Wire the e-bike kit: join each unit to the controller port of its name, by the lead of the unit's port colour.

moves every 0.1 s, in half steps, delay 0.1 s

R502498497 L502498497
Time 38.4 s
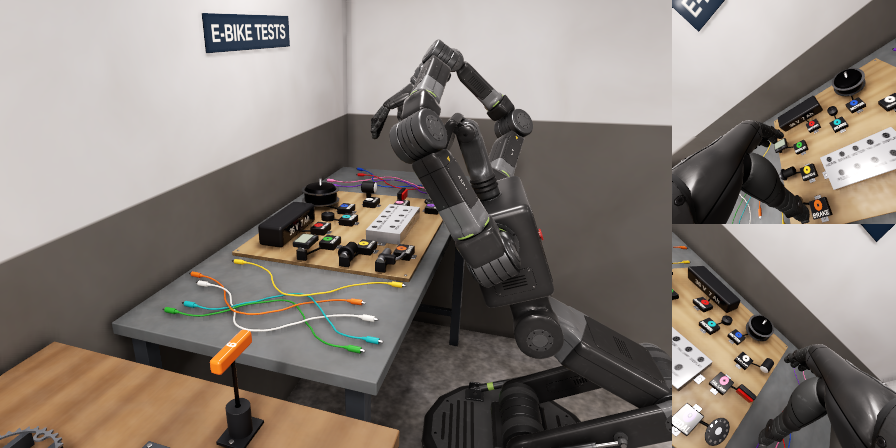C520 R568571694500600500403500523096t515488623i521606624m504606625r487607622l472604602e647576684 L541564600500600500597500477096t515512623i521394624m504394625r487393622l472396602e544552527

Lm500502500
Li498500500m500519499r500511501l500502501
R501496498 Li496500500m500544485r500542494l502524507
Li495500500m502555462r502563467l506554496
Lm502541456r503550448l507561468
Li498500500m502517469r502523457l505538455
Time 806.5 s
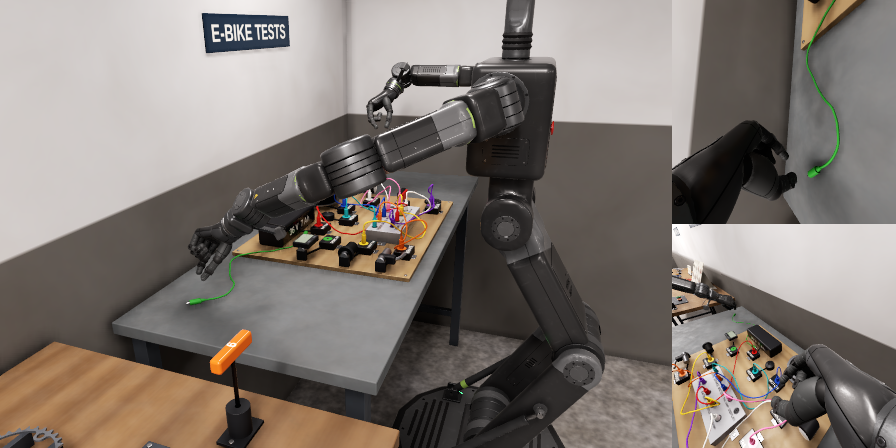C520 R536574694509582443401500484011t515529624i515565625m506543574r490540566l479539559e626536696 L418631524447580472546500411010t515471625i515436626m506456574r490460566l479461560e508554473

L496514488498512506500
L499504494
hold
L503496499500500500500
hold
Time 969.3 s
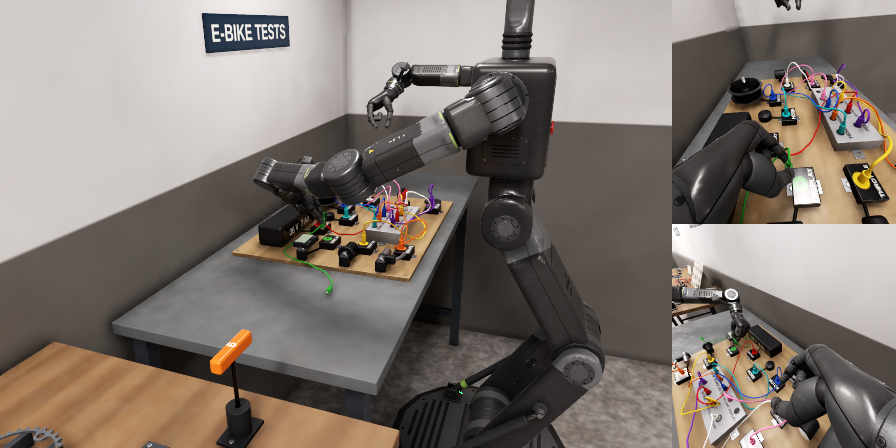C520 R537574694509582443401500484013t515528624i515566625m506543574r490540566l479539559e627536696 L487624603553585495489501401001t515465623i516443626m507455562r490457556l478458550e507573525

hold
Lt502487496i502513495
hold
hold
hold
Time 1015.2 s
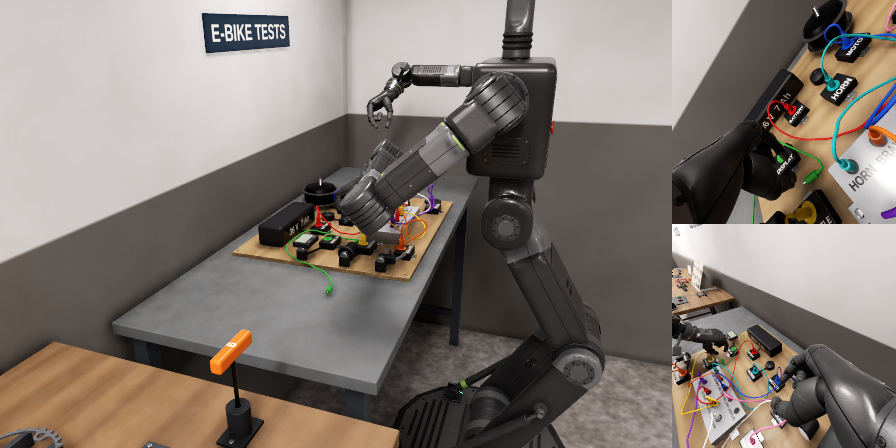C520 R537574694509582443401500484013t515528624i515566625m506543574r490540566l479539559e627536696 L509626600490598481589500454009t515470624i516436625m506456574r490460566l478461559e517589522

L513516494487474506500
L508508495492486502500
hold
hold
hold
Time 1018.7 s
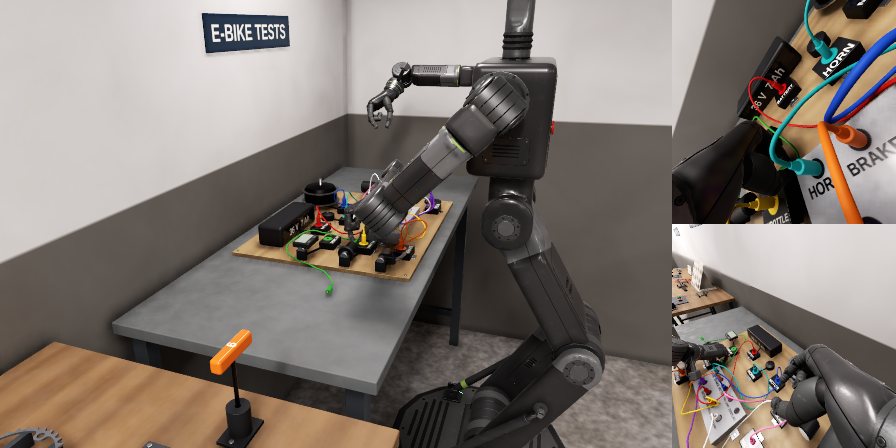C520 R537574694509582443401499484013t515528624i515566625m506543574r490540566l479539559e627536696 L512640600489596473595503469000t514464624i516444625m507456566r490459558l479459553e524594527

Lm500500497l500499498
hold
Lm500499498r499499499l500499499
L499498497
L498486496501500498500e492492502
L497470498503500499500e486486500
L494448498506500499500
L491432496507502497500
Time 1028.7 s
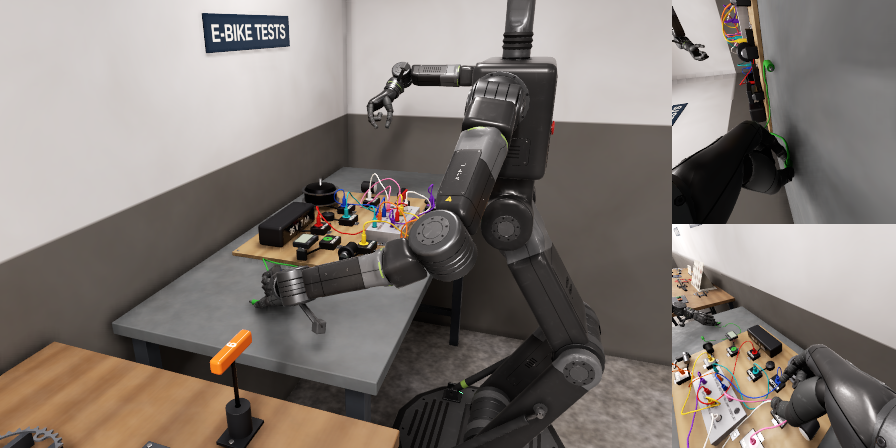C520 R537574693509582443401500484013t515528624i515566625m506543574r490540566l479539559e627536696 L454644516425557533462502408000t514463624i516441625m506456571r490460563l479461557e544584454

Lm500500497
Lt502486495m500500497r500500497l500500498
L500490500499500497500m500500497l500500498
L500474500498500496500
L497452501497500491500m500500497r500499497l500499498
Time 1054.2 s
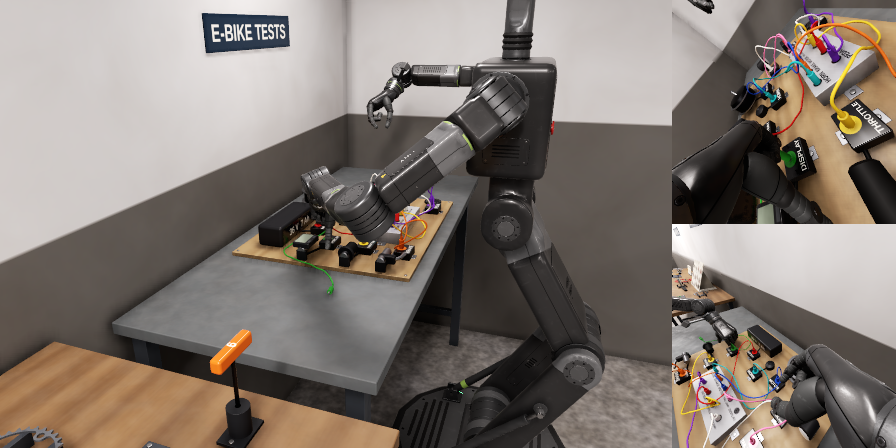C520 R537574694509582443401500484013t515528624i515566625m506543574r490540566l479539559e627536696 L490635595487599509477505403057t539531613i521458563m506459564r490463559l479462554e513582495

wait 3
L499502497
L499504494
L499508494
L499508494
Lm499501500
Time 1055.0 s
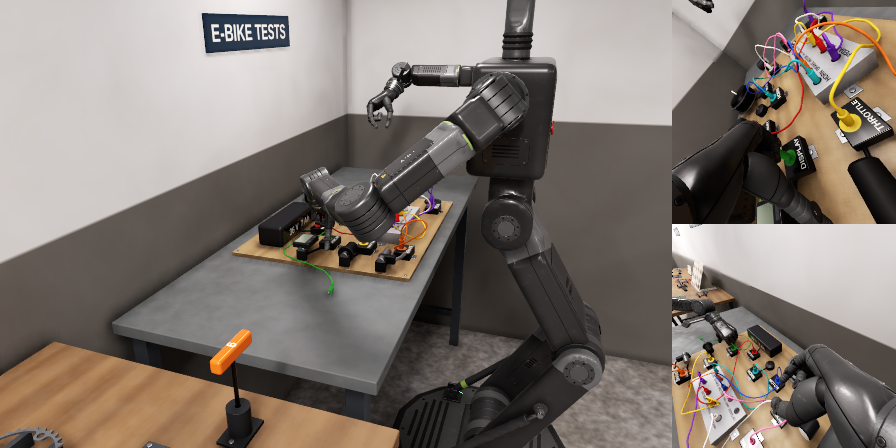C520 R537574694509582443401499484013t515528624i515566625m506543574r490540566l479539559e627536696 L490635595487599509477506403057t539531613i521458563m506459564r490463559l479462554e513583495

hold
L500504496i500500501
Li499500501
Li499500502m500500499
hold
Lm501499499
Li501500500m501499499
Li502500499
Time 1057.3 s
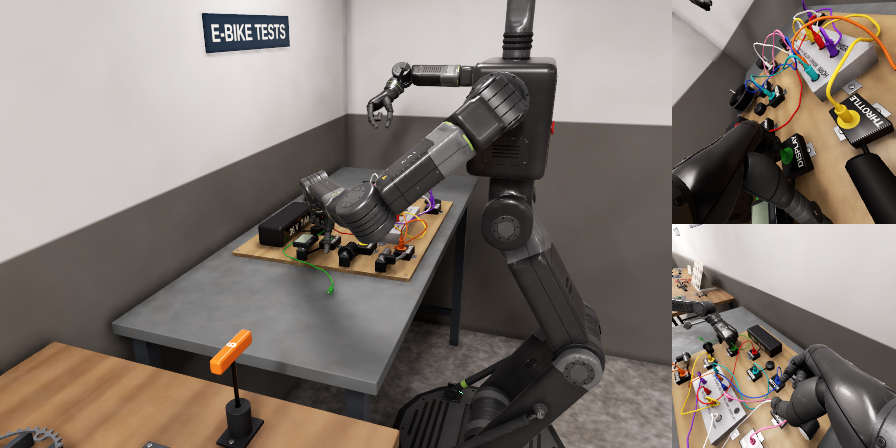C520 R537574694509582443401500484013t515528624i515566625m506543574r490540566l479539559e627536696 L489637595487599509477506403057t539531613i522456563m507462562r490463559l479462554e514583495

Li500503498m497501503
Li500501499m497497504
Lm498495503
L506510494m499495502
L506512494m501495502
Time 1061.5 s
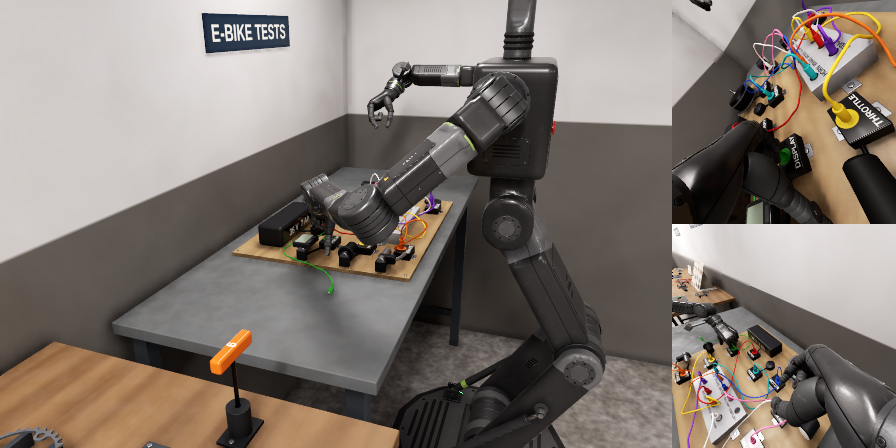C520 R537574694509582443401499484013t515528624i515566625m506543574r490540566l479539559e627536696 L490639595487599510477507403058t539531613i522458561m508457564r490463559l479462554e514584495

L501504491
L501498491
L500492493m500500499
Lm500500499
hold
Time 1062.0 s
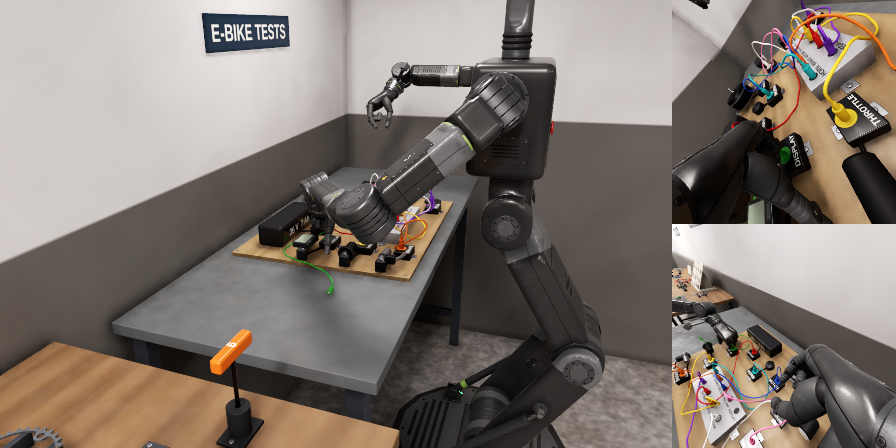C520 R536574694509582443401500484013t515528624i515566625m506543574r490540566l479539559e627536696 L489638594487599508477505403059t539531613i522458562m508457565r490463559l479462554e514584495

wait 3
L501490498
L501484498
L501480498m500501500
L501476498
L501468498
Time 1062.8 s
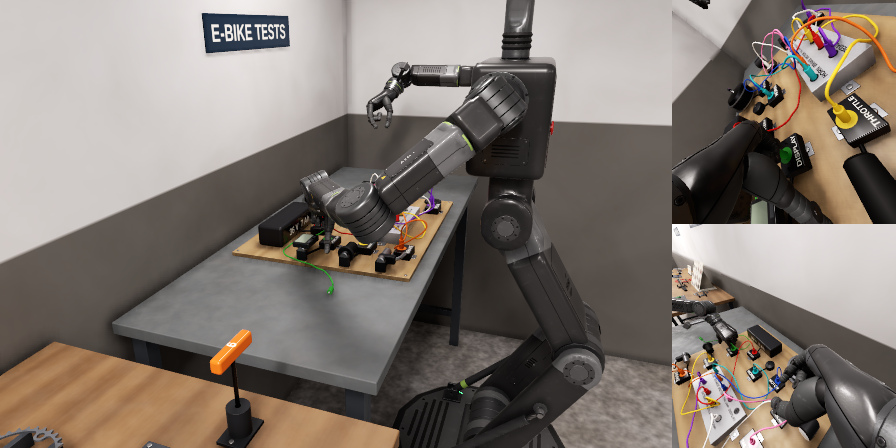C520 R537574694509582443401500484013t515528624i515566625m506543574r490540566l479539559e627536696 L490636594487599508477505403058t539531613i522458561m508457565r490463559l479462554e513583494

L501456498
L499452497m500499500
L499452497
L499468497
hold
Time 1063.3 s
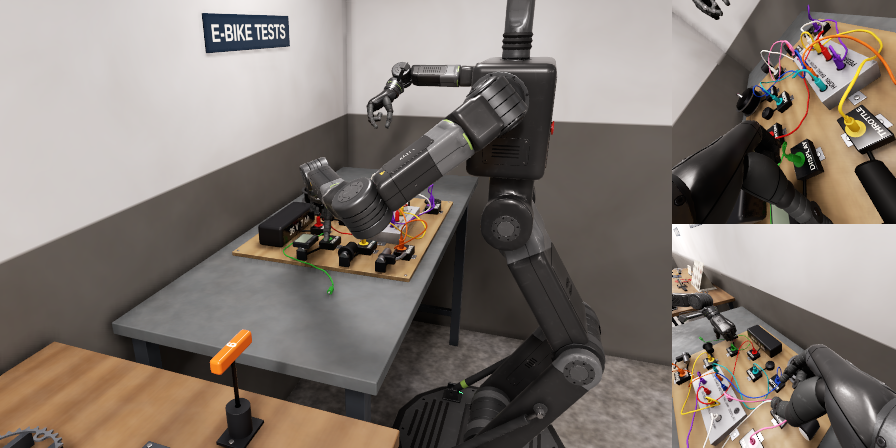C520 R537574694509582443401500484013t515528624i515566625m506543574r490540566l479539559e627536696 L489626594487599509477505403058t539531613i522459561m508457565r490463559l479462554e511579493

hold
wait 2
L502476497
L502450497
L501418498
L500406496500498500500
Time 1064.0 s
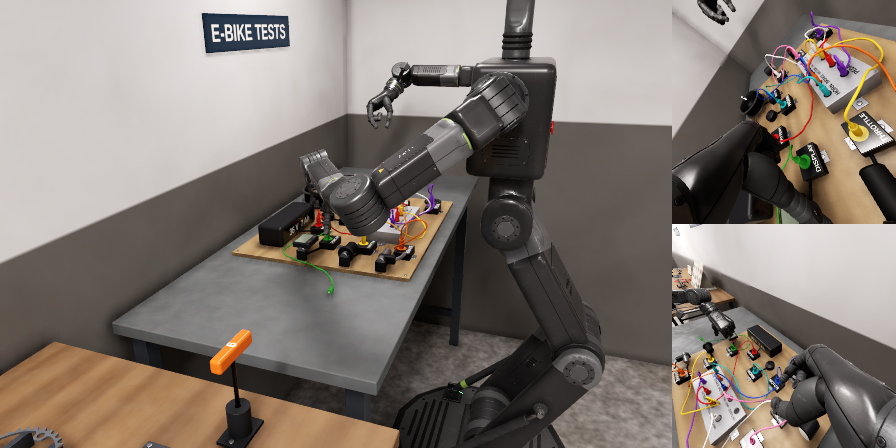C520 R537574694509582443401500484013t515528624i515566625m506543574r490540566l479539559e627536696 L489620594487599509477505403058t539531613i522459561m508457565r490463559l479462554e510577493

L497418479499488497500
L495446459497476493500
L494468444497468491500e503478452
L492474438497464491500
L491476437497462491500
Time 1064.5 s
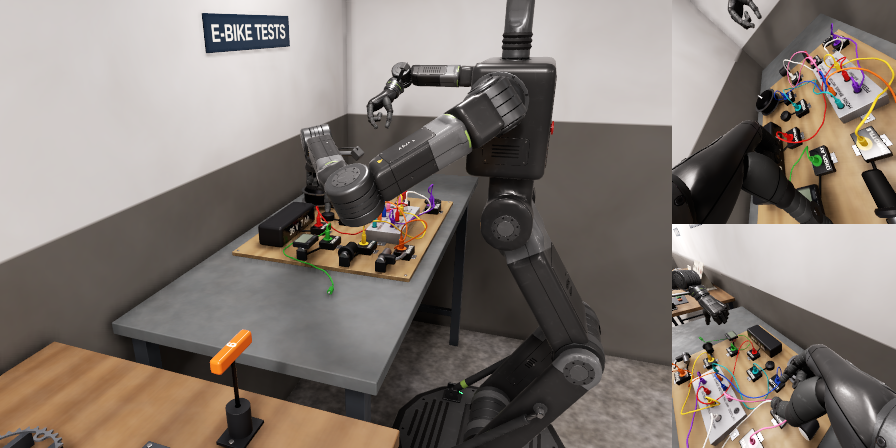C520 R537574694509582443401500484013t515528624i515566625m506543574r490540566l479539559e627536696 L488605586490599505493504400058t539531613i522459561m508457565r490463559l479462554e509570484

L493476441497462491500
L493476441498462489500
L493478441498464489500
L494480446498470492500
L495486459499478494500
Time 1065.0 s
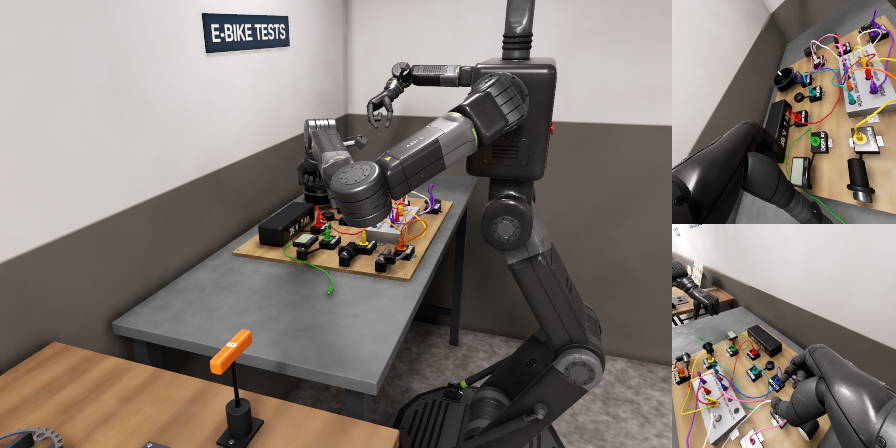C520 R537574694509582443401499484013t515528624i515566625m506543574r490540566l479539559e627536696 L487600572498600501525501403058t539531613i522459561m508457565r490463559l479462554e512566473

L496490476499486497500
L498496489499494497500
hold
hold
hold
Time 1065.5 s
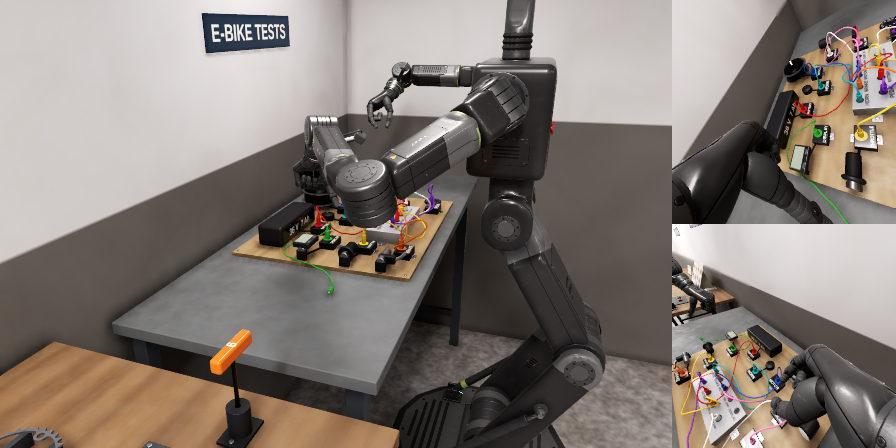C520 R537574694509582443401500484013t515528624i515566625m506543574r490540566l479539559e627536696 L486599568500600500533500405058t539531613i522459561m508457565r490463559l479462554e513565471

Lt480474512i499505527m498500506r500497507l500500503
Lt478479511i497487555
Lt482485507i495451561m499500506
Lt492498501i495436536m500500504r500500502l501500502
Li496450507m500500503r500500501
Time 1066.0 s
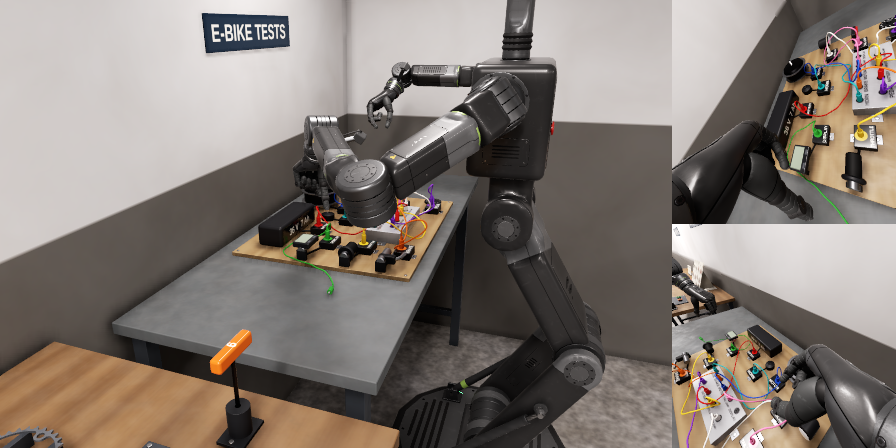C520 R537574694509582443401500484013t515528624i515566625m506543574r490540566l479539559e627536696 L486599568500600500532500405052t518511623i518431625m506457572r490460565l479462557e513566471

Li498477496
Li499491497l500499501
hold
hold
B500497500
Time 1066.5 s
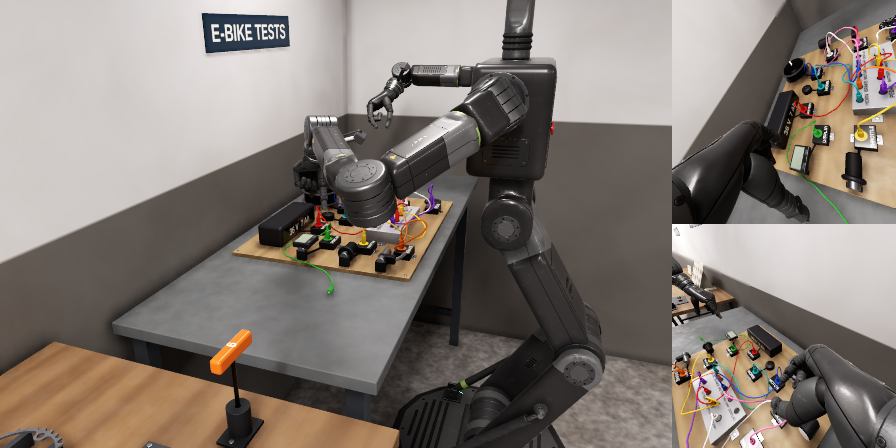C520 R537574694509582443401500484013t515528624i515566625m506543574r490540566l479539559e627536696 L486599568500600500532500405070t515512623i515397624m506457574r490460566l479461559e513566471

B502489500
B504477500
B506464500
B507454500
B508447500
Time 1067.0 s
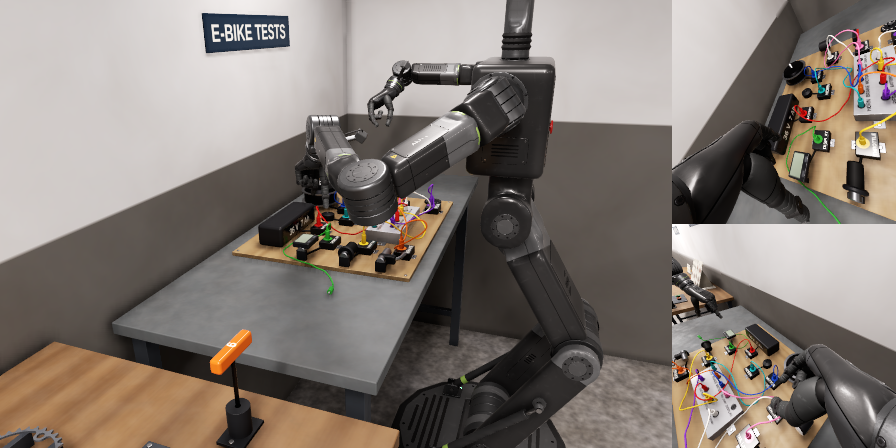C520 R539573703509582444401500484013t515528624i515566625m506543574r490540566l479539559e629536709 L488599577500600501532501405071t515512623i515396624m506457574r490460566l479461559e515566485

B509444500
B509443500
B509446500
B508451500
B507460500
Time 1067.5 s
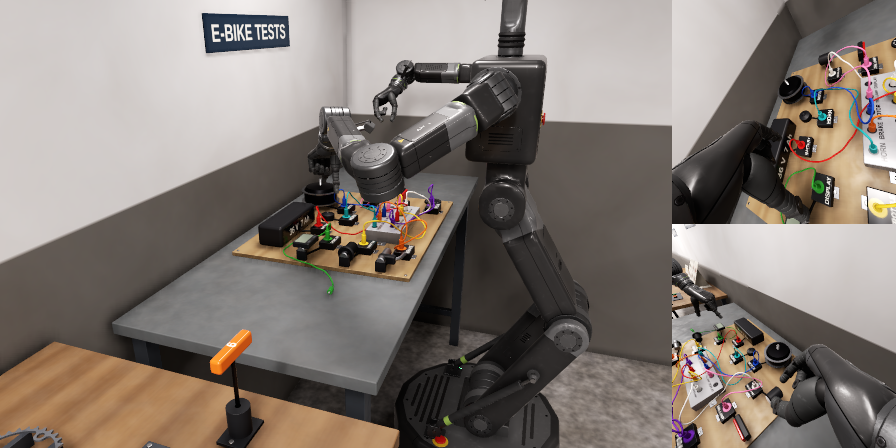C520 R545574733509582443401499484013t515528624i515566625m506543574r490540566l479539559e635536737 L494599607500600500532500405071t515512623i515396624m506457574r490460566l479461559e522565512

B505472500
L501498491 B503483500
hold
hold
hold
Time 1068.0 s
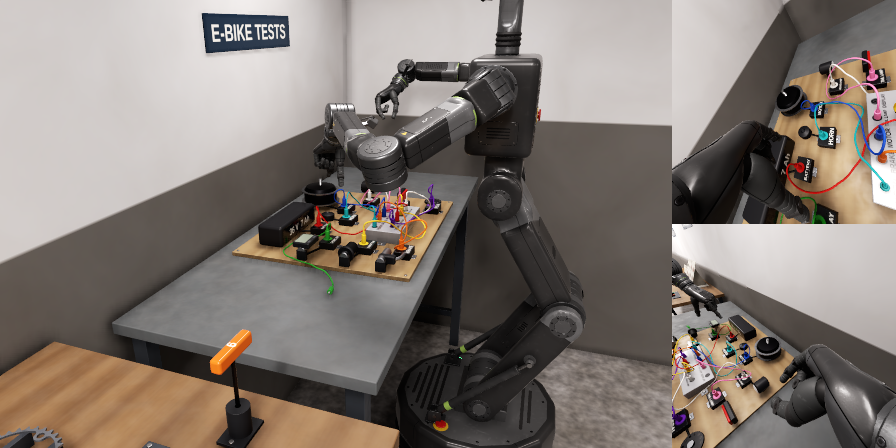C520 R547574743509582443401500484013t515528624i515566625m506543574r490540566l479539559e637536745 L496599617500600500532500405071t515512623i515396624m506457574r490460566l479461559e524565519

hold
hold
hold
hold
hold
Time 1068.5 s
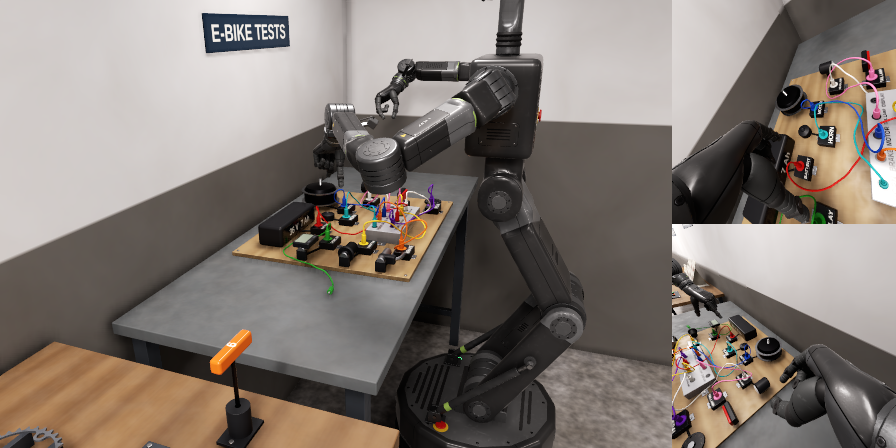C520 R547574743509582443401499484013t515528624i515566625m506543574r490540566l479539559e637536745 L497599618500600500532500405071t515512623i515396624m506457574r490460566l479461559e523565520

hold
R500496496 L501502472500492504500t500498501i500502501
L502506449497484508500t500493501i500508501
L501510420495474511500t500489501i500512501
L502514401494468513500t500486501i500512500
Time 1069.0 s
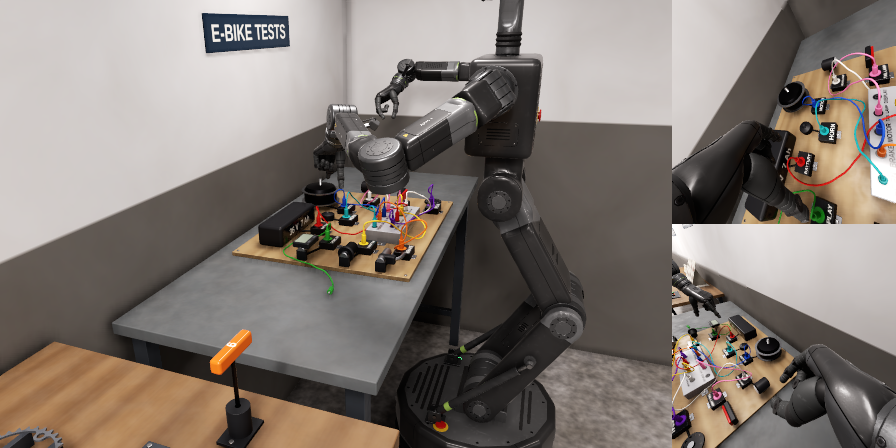C520 R547574743509582443401500484013t515528624i515566625m506543574r490540566l479539559e637536745 L496599612497600499539500408064t515509624i515402626m506457574r490460566l479461559e527564513

L501516384492464516500i500511500
L500520374489460517500t500495499i500511500
L498522370486458517500t500497498i500512500
L498524370485458516500t500492499i500511500
L499530373483456515500t500490500i500512500
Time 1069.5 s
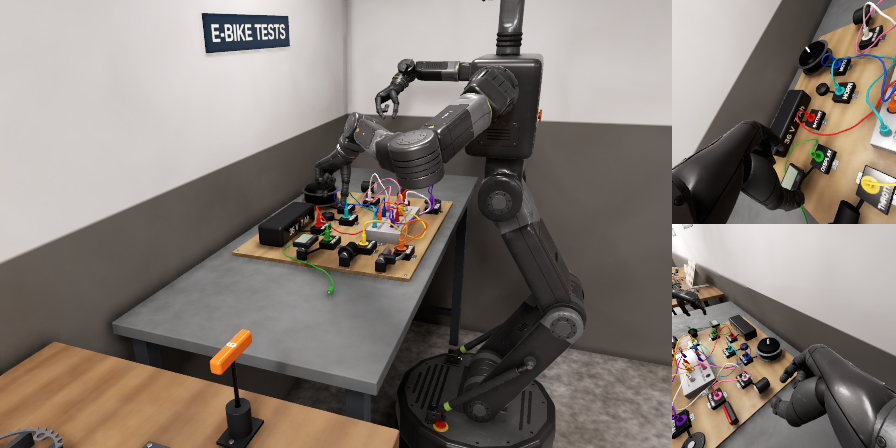C520 R547574743509582443401499484013t515528624i515566625m506543574r490540566l479539559e637536745 L496604583485598488566500425040t515494625i515421626m506457574r490460566l479461559e544553493

L499538376483456515500t500489500i500512500
L497548379481454514500t500489500i500506500
L496556384481456511500t500490500i500505500
L496568388480456509500t500490500
L494574394478456508500t500499500i500505499
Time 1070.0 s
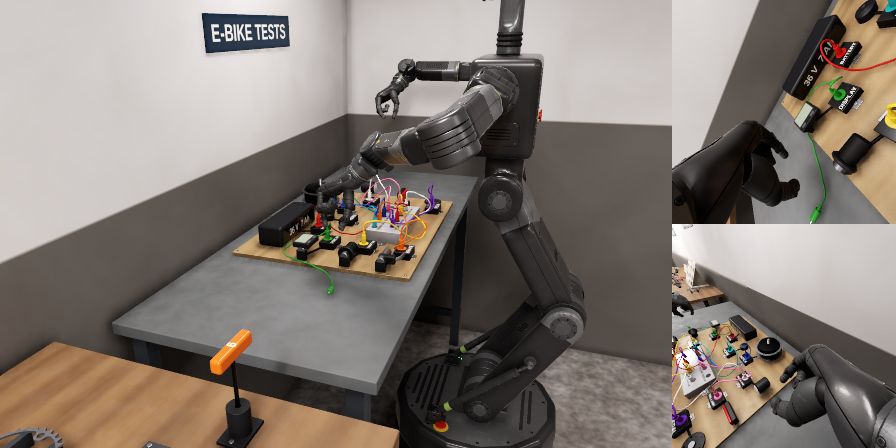C520 R547574743509582443401499484013t515528624i515566625m506543574r490540566l479539559e637536745 L495617550483592465590500457016t515477625i516434626m506457574r490460566l479461559e552544487

L496576410480460506500t501489497i502513496m500500498r500500498l500499499
L495572426482466505500t500496500i499500500m500499500r499500500l500500501
L497556446485474505500t500492499i500505499r500500499l500499500
L498540463491482503500t501485496i502512496m500500498r500499498l500500498
L500522481494490501500t500501500i500498500m500500501r500500501l500500501
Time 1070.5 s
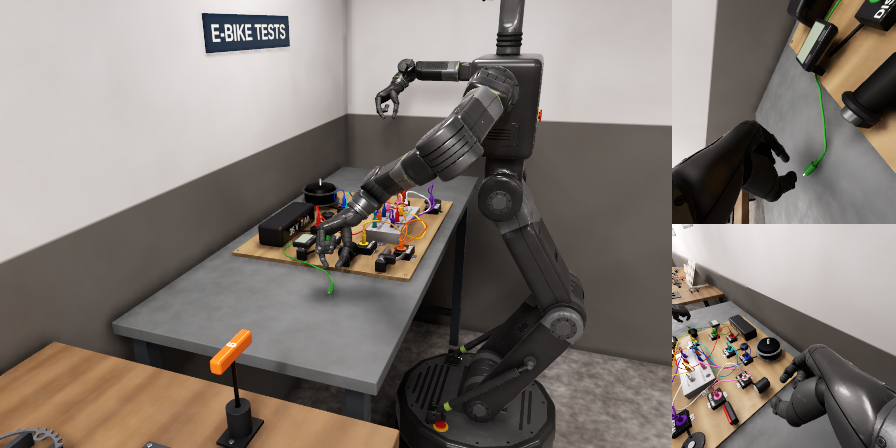C520 R547574743509582443401499484013t515528624i515566625m506543574r490540566l479539559e637536745 L494631533490587451598500481005t516469623i516442624m506456574r490460565l479461559e552552488

Lt499506502i498490502l500500501
L500500500
hold
Lt500501500
hold
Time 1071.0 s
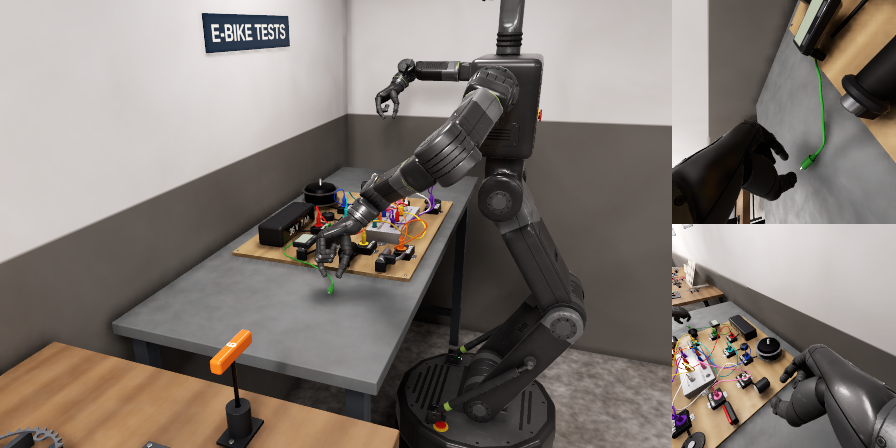C520 R547574743509582443401499484013t515528624i515566625m506543574r490540566l479539559e637536745 L494633532491586449599500484010t515471624i515436625m506456575r490460566l478460559e551553489

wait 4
L499500502
hold
hold
L498500499
hold
hold
L501508503492500502500
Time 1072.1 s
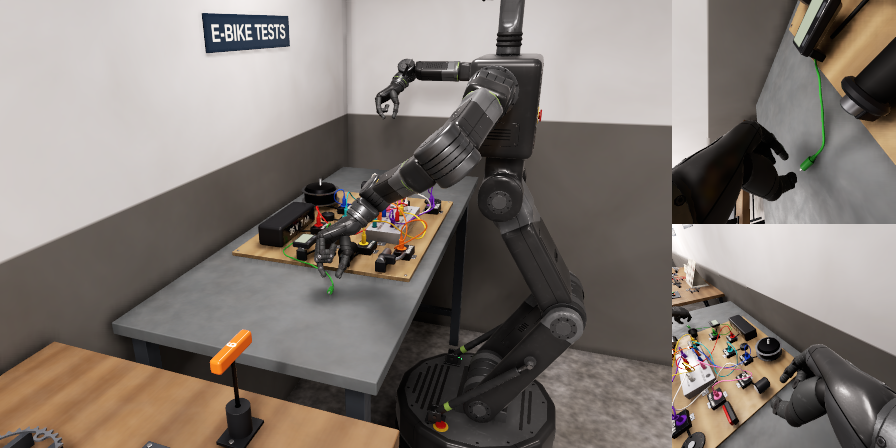C520 R547574743509582443401499484013t515528624i515566625m506543574r490540566l479539559e637536745 L494633532492586449599500484010t515471624i515436625m506456575r490460566l478460559e551553489

L501518506485500505500
L502526508480500506500e485548524
L501526506478500505500
L500524504478500505500
L501524506478500505500
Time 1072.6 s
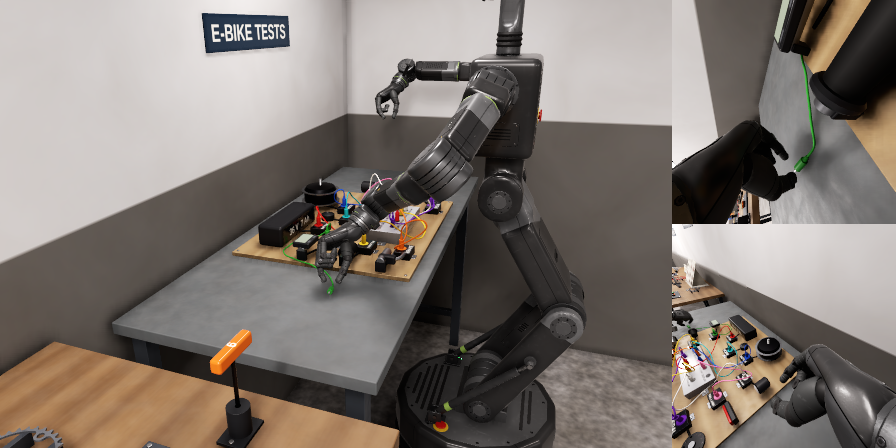C520 R547574743509582443401499484013t515528624i515566625m506543574r490540566l479539559e637536745 L494638533489576437599501484010t515471624i515436625m506456575r490460566l478460559e548563494

L501524506480500506500
L501524506481500504500
L501522503486500503500
L499518502
L501512498
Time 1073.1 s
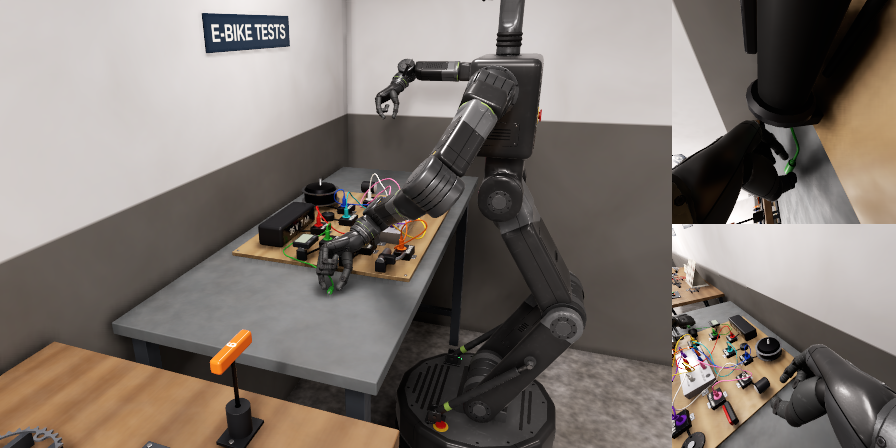C520 R547574743509582443401499484013t515528624i515566625m506543574r490540566l479539559e637536745 L494644534486567427599502484010t515471624i515436625m506456575r490460566l478460559e547572499

hold
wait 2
Lt501498500i500502500
Lt501496500i500504500
L498500499t501496500
Lt501496500i500505500
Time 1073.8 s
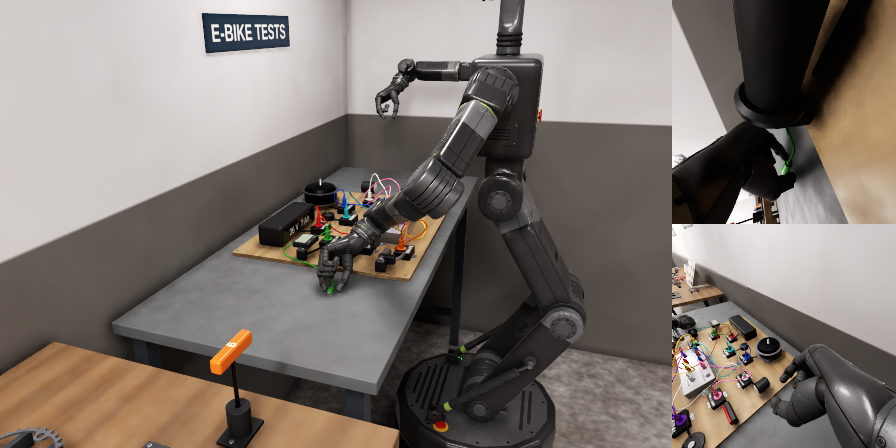C520 R547574743509582443401499484013t515528624i515566625m506543574r490540566l479539559e637536745 L495644534486567427599502484007t514469624i515438625m506456575r490460566l478460559e547572499

Lt501496500i501505500
Lt501496500i501505500
L501500498t501496500i501506500
Lt501494498i501508497m500500499r500500499
Lt502483494i503519492m500500497r500500497l501500498
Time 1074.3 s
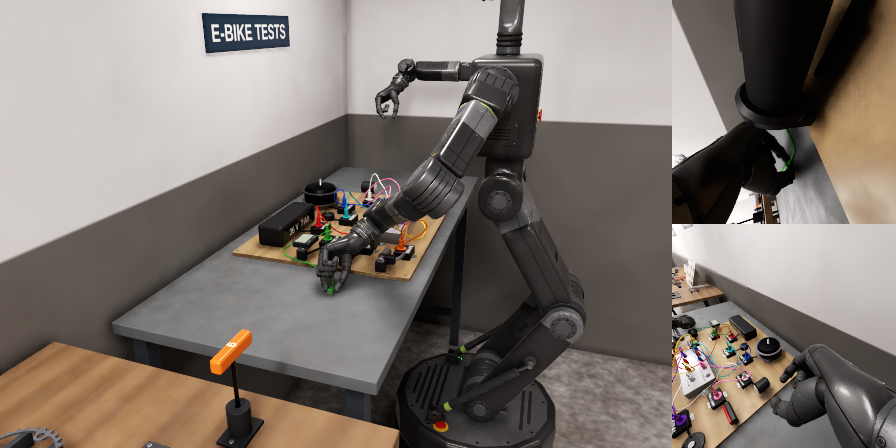C520 R547574743509582443401499484013t515528624i515566625m506543574r490540566l479539559e637536745 L494644534486567427599503484002t514465625i516441627m506456575r490460566l478460559e547572499

Lt504473487i506528485
Lt503478491i504522490m500500497r500500497l501500497
Lt503477490i504523489m500500497r500500497
Lt504474489i505525488m500500497r500500497l500500498
Lt504472487i504528485m500500497r500500497l500500498
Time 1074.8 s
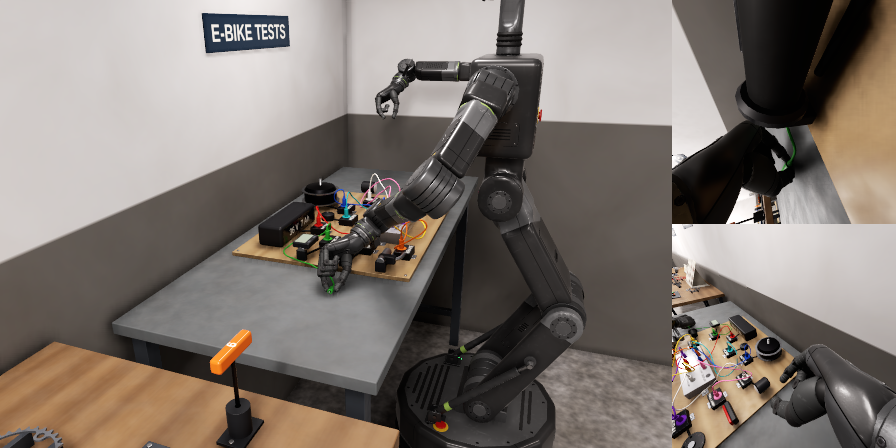C520 R547574743509582443401499484013t515528624i515566625m506543574r490540566l479539559e637536745 L494644533486567427599503484000t514464624i518443625m507456570r490460562l479460556e547572499

Lm500500497r500500497l500500498
Lt504478491i504521490m500500497l500499498
Lt504477491i504522490m500500497r500499497l500499498
Lt505474489i505525488m500500497l500499498
Lt504477491i504523490m500500497l500499498
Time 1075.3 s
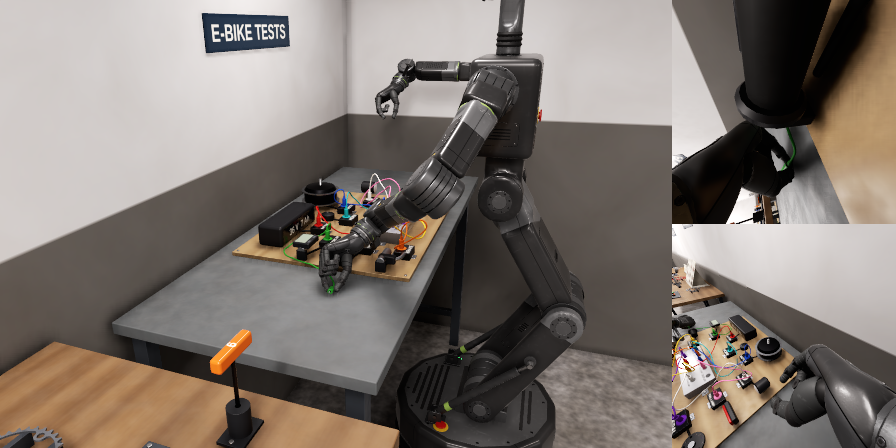C520 R547574743509582443401499484013t515528624i515566625m506543574r490540566l479539559e637536745 L494644534486567427599503484000t514464624i516443625m507456565r490460558l478459553e547572499

Lt505474489i505526488m500499498r500499499
Lt504477491i504523490m500499498l500499499
Lt505474489i505526488r499499499
L498490499t504482493i503518492r499499499
L498476499503500499500t504479492i503520491r500499499
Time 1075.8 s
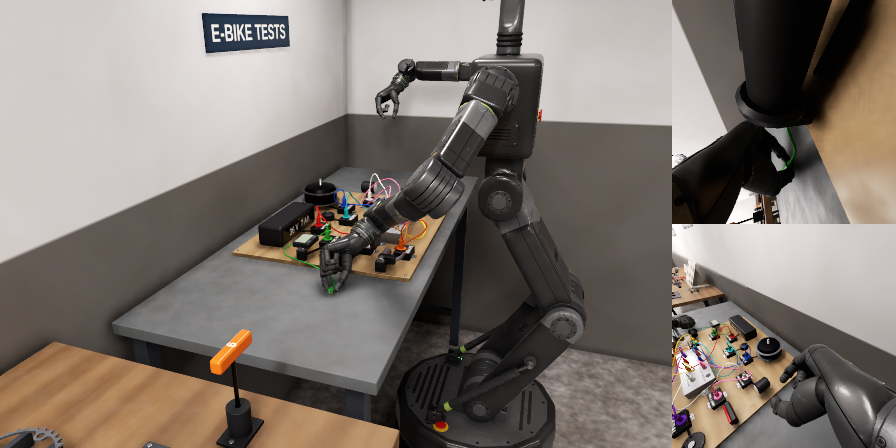C520 R547574743509582443401499484013t515528624i515566625m506543574r490540566l479539559e637536745 L495644534486567427599502484001t514464624i516443625m507455562r490458556l478458551e547572499

L497446498508500498500t503487496i502513495r500498499l500500499
L497418498514502497500t502488496i502512496
L489398502519502496500
L476394511525502495500l501500500
L463396517530502493500t502487496i502513495
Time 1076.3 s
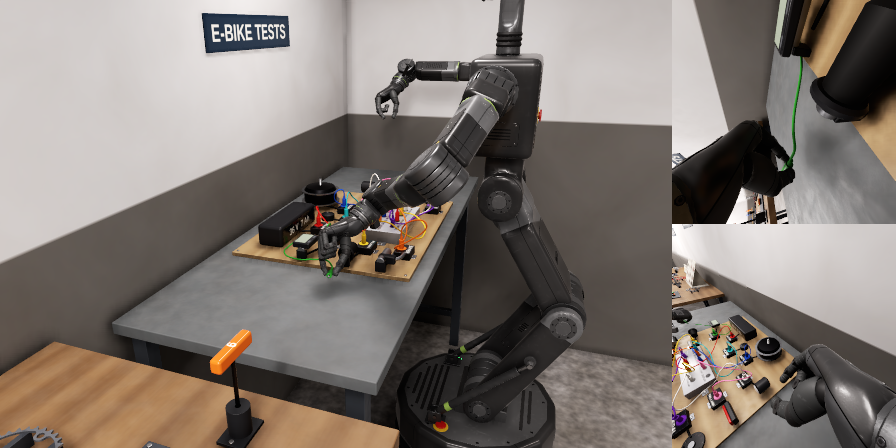C520 R547574743509582443401499484013t515528624i515566625m506543574r490540566l479539559e637536745 L493628534487574434599502483001t515465624i516442625m507455562r490456555l478458550e548559492

L458398518533502493500t502488496i502512495
L456400520534504491500
L457404527534506491500i502512496
L452412538531508492500
L448426552526512493500
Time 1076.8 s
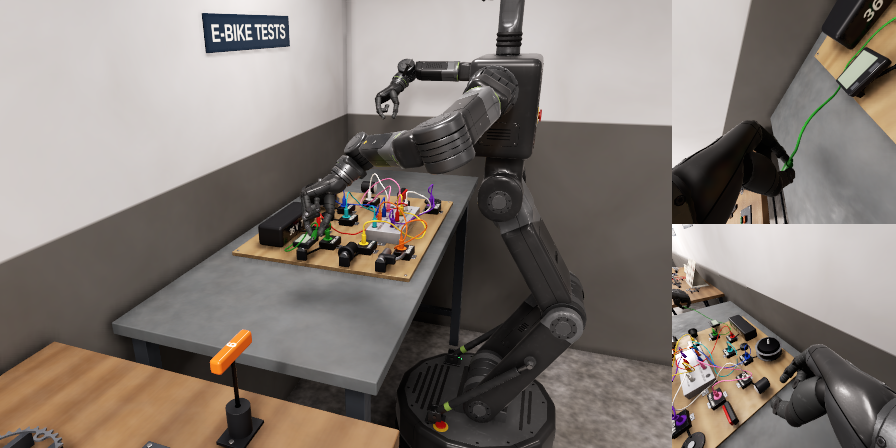C520 R547574743509582443401500484013t515528624i515566625m506543574r490540566l479539559e637536745 L483605541491590457598500480001t515465624i516442625m507455562r490456555l478458550e549545488

L444438564523514494500
L443444570523516494500e455524533
L446446572523516494500e453524536
L450448575523520494500
L459452578524522492500
